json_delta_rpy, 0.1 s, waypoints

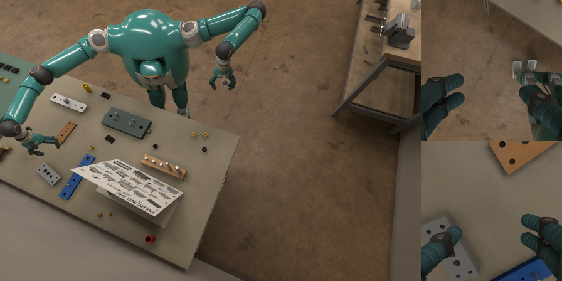R 511 -559 941, 0 0 -100, -52 86 0, 66, tips 0 -43 146, 12 41 147, -12 41 147. L 287 370 1072, 0 -1 -100, 0 -100 1, 61, tips 0 40 145, 12 -39 146, -12 -39 146. Base. Camera 982 287 1983, -40 0 -92, 7 100 -2

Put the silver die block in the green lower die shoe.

{"right": {"position": {"x": -0.1, "y": -0.8, "z": -0.6}, "rotation": {"roll": -0.5, "pitch": -0.4, "yaw": -0.5}, "index": {"index_x": 0.0, "index_y": 0.1, "index_z": 0.0}, "middle": {"middle_x": 0.0, "middle_y": 0.1, "middle_z": 0.0}}, "left": {"position": {"x": 0.8, "y": -1.3, "z": 1.1}, "rotation": {"roll": 0.4, "pitch": 0.3, "yaw": -0.1}, "thumb": {"thumb_x": 0.0, "thumb_y": 0.8, "thumb_z": 0.1}, "index": {"index_x": 0.0, "index_y": -0.4, "index_z": 0.0}, "middle": {"middle_x": 0.0, "middle_y": -0.4, "middle_z": 0.0}}, "base": {"forward": -11.8, "left": -32.7, "turn_left": 2.8}}
